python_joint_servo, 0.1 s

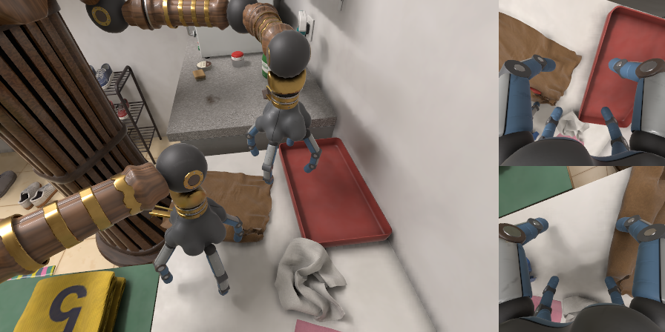R joints 54 86 -98 112 79 -91 6, 631 -284 862, 0 -14 -99, 59 80 -11, 165, tips 0 -92 179, 93 0 179, 0 93 179, -92 0 179. L joints 19 87 -85 83 86 -95 -34, 743 1 956, 0 0 -100, 12 99 0, 136, tips 0 78 179, 77 0 179, 0 -78 179, -77 0 179. Torso joints 251. Base. Camera 834 -444 1419, -26 62 -74, 94 33 -5
right.servo_j([0.934, 1.493, -1.703, 1.954, 1.371, -1.593, 0.096])
right.gripper.move(0.165)
right.move_thumb(0.000, -0.092, 0.179)
right.move_index(0.093, 0.000, 0.179)
right.move_middle(0.000, 0.093, 0.179)
right.move_ring(-0.092, 0.000, 0.179)
left.servo_j([0.338, 1.522, -1.483, 1.446, 1.507, -1.652, -0.590])
left.gripper.move(0.136)
left.move_thumb(0.000, 0.078, 0.179)
left.move_index(0.077, 0.000, 0.179)
left.move_middle(0.000, -0.078, 0.179)
left.move_ring(-0.077, 0.000, 0.179)
torso.move(0.251)
base.move(0.000, 0.000, 0.000)

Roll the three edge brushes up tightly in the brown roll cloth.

right.servo_j([0.937, 1.495, -1.708, 1.955, 1.365, -1.596, 0.095])
right.gripper.move(0.164)
right.move_index(0.092, 0.001, 0.179)
right.move_middle(0.000, 0.092, 0.179)
left.servo_j([0.341, 1.517, -1.485, 1.473, 1.505, -1.653, -0.614])
left.gripper.move(0.150)
left.move_thumb(0.000, 0.085, 0.179)
left.move_index(0.085, 0.000, 0.179)
left.move_middle(0.000, -0.085, 0.179)
left.move_ring(-0.085, 0.000, 0.179)
